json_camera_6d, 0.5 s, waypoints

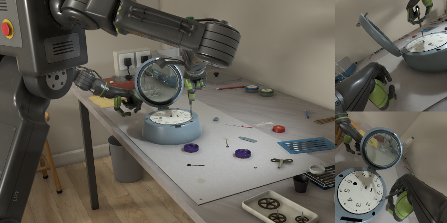R 80 -40 1408, 9 90 43, -1 -43 90, 0, tips 18 35 107, 19 52 108, 7 45 63, -10 43 56, -22 41 51. L -129 13 1585, 40 89 22, -86 45 -23, 3, tips 17 -34 107, 18 -60 107, 6 -43 74, -10 -40 66, -21 -39 59. Base. Camera 554, -4 -94 -33
{"right": {"position": [0.080, -0.040, 1.408], "rotation": [-0.996, 0.081, 0.032, -0.006, -0.434, 0.901], "gripper": 0.000, "thumb": [0.018, 0.035, 0.107], "index": [0.019, 0.052, 0.108], "middle": [0.007, 0.045, 0.063], "ring": [-0.010, 0.043, 0.056], "little": [-0.022, 0.041, 0.051]}, "left": {"position": [-0.129, 0.013, 1.585], "rotation": [0.304, 0.098, -0.948, -0.864, 0.448, -0.231], "gripper": 0.003, "thumb": [0.017, -0.034, 0.107], "index": [0.018, -0.060, 0.107], "middle": [0.006, -0.043, 0.074], "ring": [-0.010, -0.040, 0.066], "little": [-0.021, -0.039, 0.059]}, "base": [0.000, 0.000, 0.000]}

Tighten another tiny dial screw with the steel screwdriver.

{"right": {"position": [0.082, -0.037, 1.408], "rotation": [-0.612, -0.180, 0.770, 0.773, -0.342, 0.535], "gripper": 0.000, "thumb": [0.020, 0.048, 0.100], "index": [0.022, 0.040, 0.099], "middle": [0.007, 0.045, 0.063], "ring": [-0.011, 0.043, 0.056], "little": [-0.021, 0.041, 0.052]}, "left": {"position": [-0.129, 0.013, 1.585], "rotation": [0.304, 0.098, -0.947, -0.864, 0.447, -0.231], "gripper": 0.003, "thumb": [0.017, -0.034, 0.107], "index": [0.018, -0.060, 0.107], "middle": [0.006, -0.043, 0.073], "ring": [-0.010, -0.040, 0.066], "little": [-0.021, -0.039, 0.059]}, "base": [0.000, 0.000, 0.000]}
